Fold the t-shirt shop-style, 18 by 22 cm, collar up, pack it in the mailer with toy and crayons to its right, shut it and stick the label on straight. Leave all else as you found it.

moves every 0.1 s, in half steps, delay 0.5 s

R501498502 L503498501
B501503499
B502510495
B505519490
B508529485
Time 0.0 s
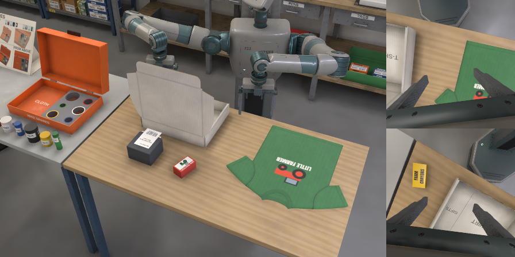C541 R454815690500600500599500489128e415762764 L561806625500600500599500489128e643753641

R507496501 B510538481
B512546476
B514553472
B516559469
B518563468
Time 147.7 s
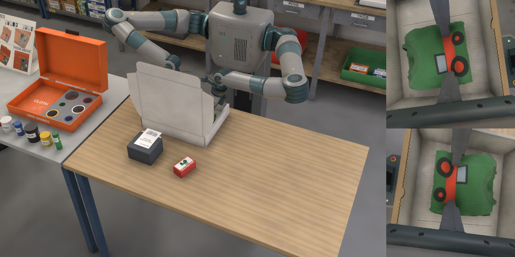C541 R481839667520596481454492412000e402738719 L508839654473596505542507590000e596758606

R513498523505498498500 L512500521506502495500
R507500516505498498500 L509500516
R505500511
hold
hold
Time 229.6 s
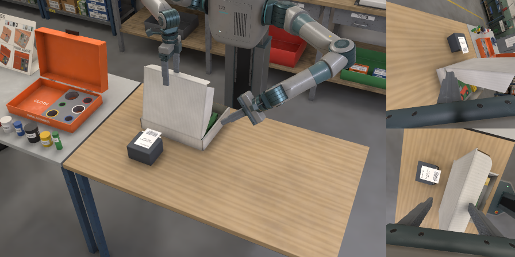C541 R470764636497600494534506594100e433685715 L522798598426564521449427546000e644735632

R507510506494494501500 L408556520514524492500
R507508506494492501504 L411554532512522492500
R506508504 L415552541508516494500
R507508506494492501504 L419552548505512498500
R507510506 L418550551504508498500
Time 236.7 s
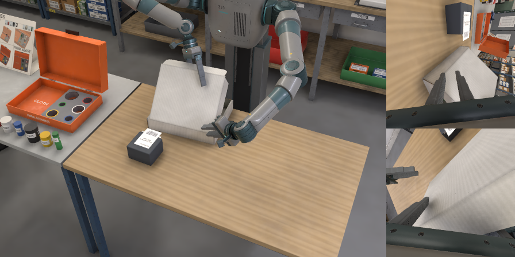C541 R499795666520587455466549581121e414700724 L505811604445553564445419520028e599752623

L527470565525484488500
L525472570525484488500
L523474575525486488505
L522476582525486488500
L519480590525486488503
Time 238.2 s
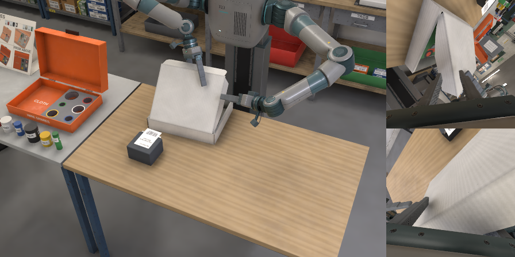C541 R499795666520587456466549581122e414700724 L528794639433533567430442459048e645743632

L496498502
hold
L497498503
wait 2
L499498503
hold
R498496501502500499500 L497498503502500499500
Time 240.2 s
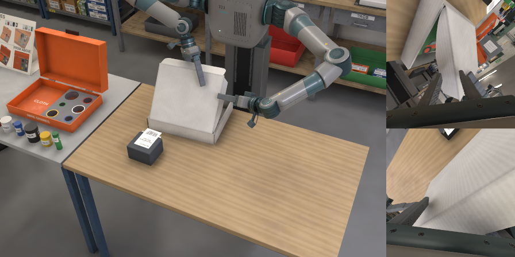C541 R498792663522590462468544584122e415696726 L525794641434530569428448454048e641744630

L483500512
L487500510
L489500509
L493502510
L498502510
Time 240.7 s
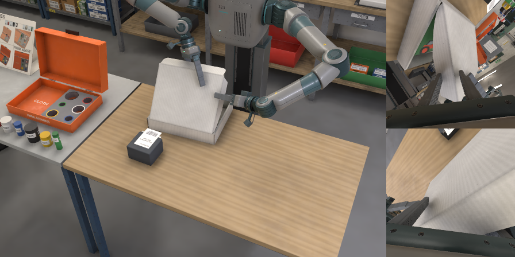C541 R498792663523590462468543584122e415696726 L521794643434530569428449454048e639744630

L500502509
hold
R502498504
hold
hold
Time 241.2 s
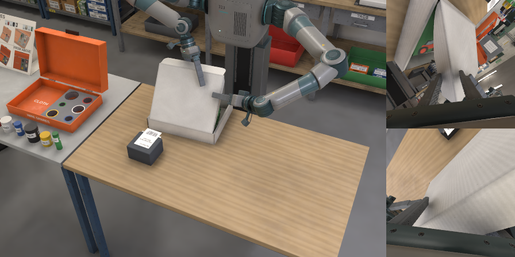C541 R498792663523590463468543584121e415696726 L519794644434530569428449454048e637744629

hold
hold
R498498505
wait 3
R499500503
Re504496498
R497498503
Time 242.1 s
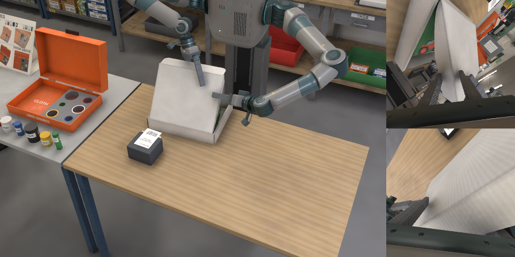C541 R498791663522590463468543584122e415696726 L519795645434530569428449454048e637744629

R492480512
R485460525
R476442535
R471436542500500500493
R466434551e474470578
R460432558500500500490e469472591
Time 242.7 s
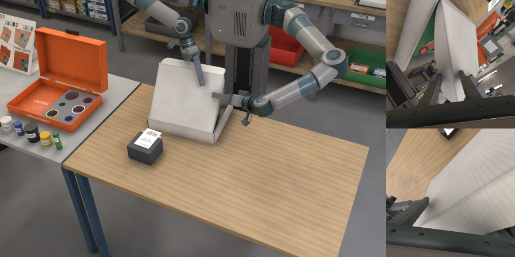C541 R498791663523590462468543584122e415695726 L519795645434530569428449454048e637745629

R453432565e463480603
R449434572500500500495e460492610
R442444570e457506612
R436458567500498500486e458520609
R424474555
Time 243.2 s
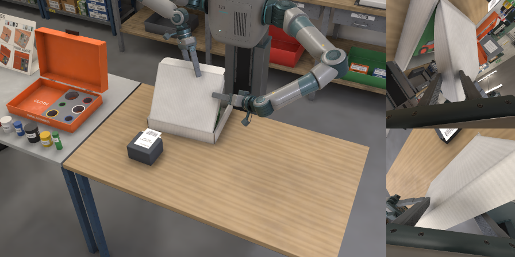C541 R493782669523590462468543584114e411690737 L519795645434529569428449454049e638745629

R413490544502500499486
R397504534
R385514528501500502486
R378520521501500502500e464576594
R373524516501500502486e471574586
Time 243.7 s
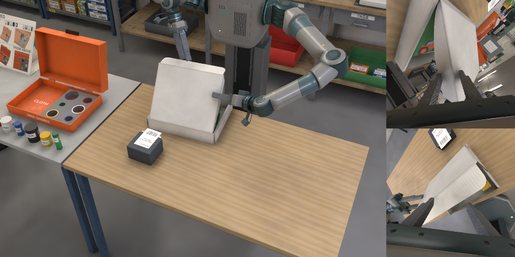C541 R483769682523590462468544584091e403688760 L519795645434529569428448454049e637745629

R379530509e478566572
R389532502501500502486e483558554 L499500503498500501497
R410536495e488544532 L501500502498500501496
R431540488501502502488e491532513 L501500502
R458552480e492524488 L501498502500500500503
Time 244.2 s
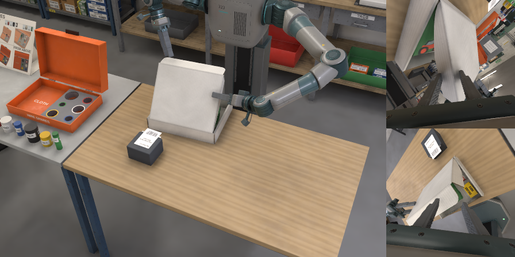C541 R462770689523590462467544584063e394702781 L519795645434529569428449454049e637745629

R479564472498502501489e495516474
R498582466
R508592464498500501488
R516586467 L501500502500500500497
R520572471e494530443
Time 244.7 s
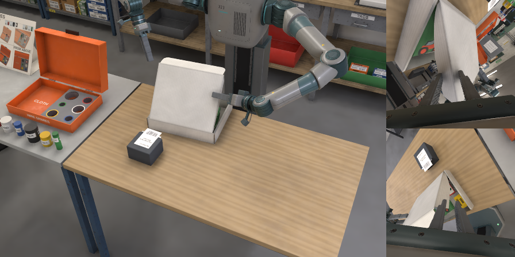C541 R441777689523590463467543584023e391713792 L519795645434530569428448454045e637745629

R523544478
R524522485
R524506489
R524500491
R524498491
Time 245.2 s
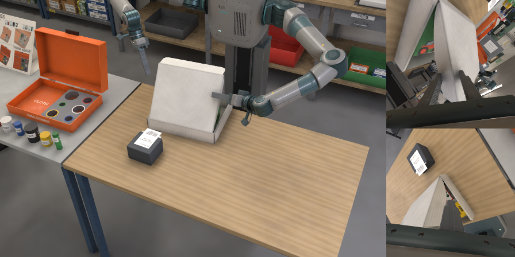C541 R439791683523590463468543584000e389717784 L519795645434530569428448454048e637745629

R524498491 L503498501500500500503
R525498493
R524500495 L501498502498500501500
R521502502 L502502505496500502500
R514506507 L505506511493500503500
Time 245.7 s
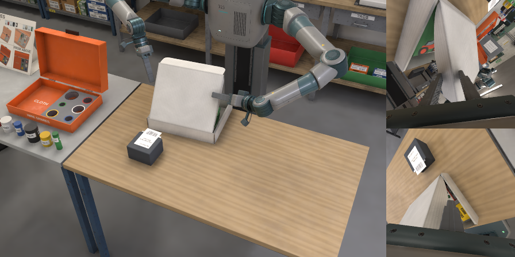C541 R443799679523590462468543584000e389719778 L519795645434530569428448454046e637745629

R510512513 L507510515489500505497
R508514514 L506512517486500504500
R507516515 L506514517486500504500
R506514513 L507514515486500504500
R506514513 L506512513489500505500
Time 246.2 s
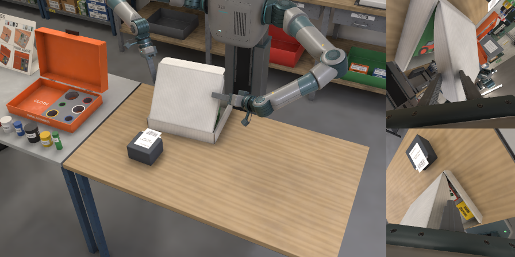C541 R448799677522590462468543584000e390718773 L519795645434530569428448454049e637745629

R505512511 L505512511489502505500
L504508509
hold
hold
hold
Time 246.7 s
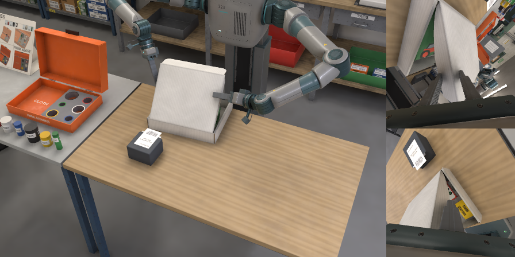C541 R449802679523590462468544584000e389720774 L520797648433533566430442458047e640745630

hold
hold
R503498501
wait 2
R503504503 L502504505495500502500
R505512506 L505510511490500502500
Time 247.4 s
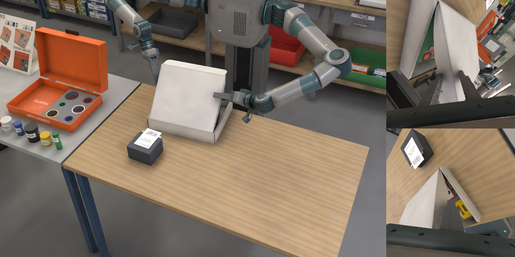C541 R450804681523590462468543584000e389721775 L521799649433535565431439462047e642745631

R507520510 L507518515485500505500
R506524513 L507522516483500506500
R507526515e500508496 L507526516482500508500
R507528515 L507526516480500509500
R507530515 L507528516479500507500
R506530513 L505528515479500507500
R505528511 L505526515481500506500e509504505
R504526509 L504524514482500508500e506504504
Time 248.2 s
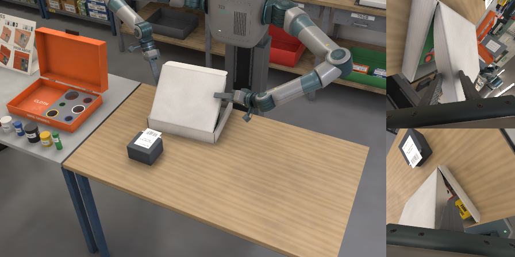C541 R450806681523590462468544584000e389722774 L521801650432537563432436465047e643746632

R504524509 L505522511484500507500
R503520507 L504520509487500506500
R502512505 L502512505490500502500
hold
hold
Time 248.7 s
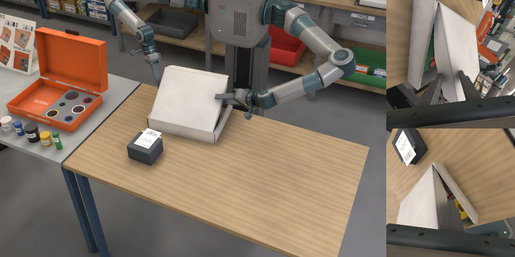C541 R451812684523590462468544584000e388725775 L522807653430542557436427475047e647747633

hold
hold
R502506505 L502506504496500502500
R503514507 L503512507491500504500
R504520509 L504518509487500506500
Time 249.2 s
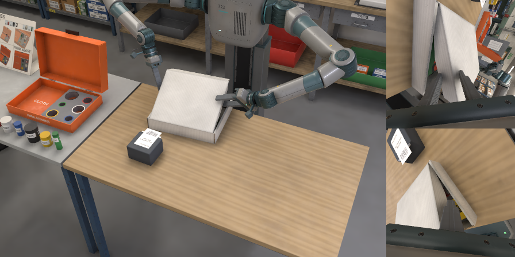C541 R452816685523590462468544584000e388727774 L523811655428544553439423481047e648747634

R504522509 L504520509485500505500
R504518509e501520497 L503516507488500503500
R502510508501498502510e500520500 L502512505490500502500
R487486510503488507506 L502506504
R474460510506478513500
R468442508507470516506
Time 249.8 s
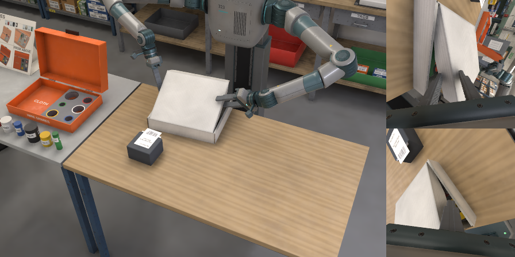C541 R452818686523590462468544584000e388728774 L523812655427545552440421484047e649748634

R477434506510466517513
R491426500511464519500
R506420495512460521510e519432450
R524422489513460523500e525426429
R537430485513460523506e532424415
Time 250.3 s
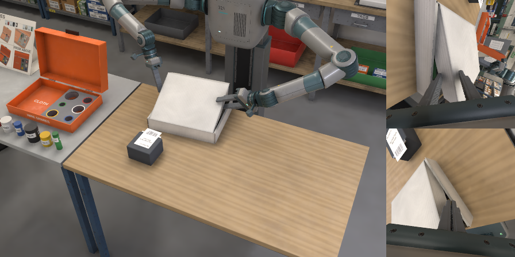C541 R450818687522591465462541583002e388729776 L523815656426547549442420489047e650749635

R553446482512462521500e537434402
R567462483509464520506e542440395
R586472485508466518500e551442386
R601480491508468518507e563444377
R615484496510468517500e573442372
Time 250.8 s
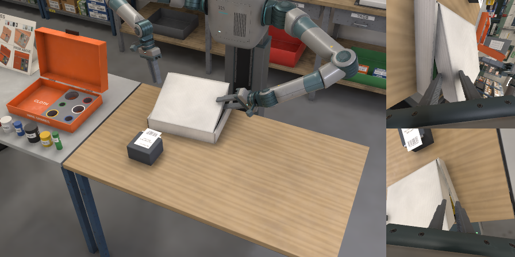C541 R449804687517596476437529572025e390718770 L523815656426547549442420489047e650749635

R619486501508468518506
R618490508510468517500
R615494516507468516503
R614500529503478512500
R617508544499486507504e591470410
